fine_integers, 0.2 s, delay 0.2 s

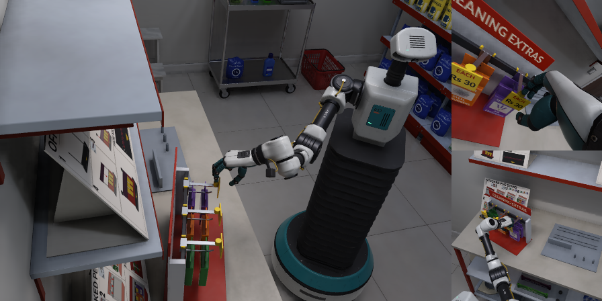R 642 -466 254, 9 -29 -95, 24 -92 31, 37, tips 15 21 124, 24 73 125, 7 73 125, -10 40 66, -22 39 60. Base. Camera 1608 -213 1226, -74 -20 -65, -34 94 10
64193,-46558,25431,28089,3607,738,3748,1504,2063,12427,2412,7304,12507,664,7319,12527,-1002,4004,6594,-2156,3873,5963,0,0,0

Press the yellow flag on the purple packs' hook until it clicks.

64053,-46504,23222,28149,3638,636,3750,1498,2030,12407,2410,7285,12524,668,7321,12528,-1012,3998,6519,-2131,3875,5971,-1,2,-1
